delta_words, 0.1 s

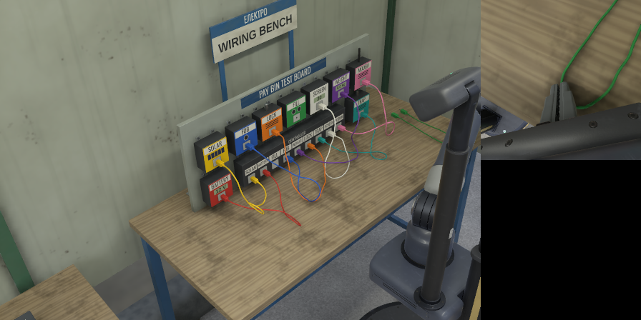R 710 1225 1726, -49 87 9, 17 -1 99, 2. Base. Camera 1242, -5 58 81, 100 8 0

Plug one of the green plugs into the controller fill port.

R right 0 open 29
